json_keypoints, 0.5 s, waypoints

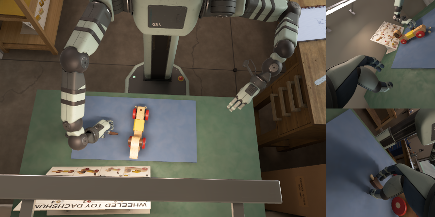R 513 -248 22, 7 18 -98, -88 48 3, 35, tips 12 16 105, 20 62 106, 5 63 105, -8 33 55. L 426 287 184, 24 -23 -94, -72 61 -33, 42, tips 13 -12 105, 20 -67 105, 6 -66 105, -8 -34 56. Base. Camera 752 -54 1065, -32 6 -95, -1 100 6
{"right": {"points": [504.2, -270.3, 139.3, 536.8, -261.3, 21.0, 489.0, -235.0, 22.4], "thumb": [12.5, 15.5, 104.9], "index": [19.8, 62.5, 105.6], "middle": [5.1, 63.0, 105.5], "ring": [-8.4, 33.5, 55.4]}, "left": {"points": [397.4, 315.3, 297.2, 403.5, 306.1, 173.8, 448.4, 268.2, 194.5], "thumb": [12.8, -11.6, 104.6], "index": [20.4, -66.8, 105.3], "middle": [5.5, -66.3, 104.9], "ring": [-8.3, -33.7, 55.6]}, "base": [0.0, 0.0, 0.000]}

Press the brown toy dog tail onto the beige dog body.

{"right": {"points": [503.9, -268.8, 167.3, 536.2, -261.3, 48.8, 489.6, -232.9, 50.4], "thumb": [12.8, 15.7, 104.8], "index": [19.8, 63.3, 105.6], "middle": [5.1, 62.8, 105.4], "ring": [-8.4, 33.5, 55.6]}, "left": {"points": [397.5, 315.3, 297.2, 403.7, 306.0, 173.7, 448.5, 268.3, 194.4], "thumb": [12.9, -11.7, 104.6], "index": [20.7, -66.6, 105.3], "middle": [5.6, -66.2, 104.8], "ring": [-8.3, -33.3, 55.4]}, "base": [0.1, -0.2, 0.000]}
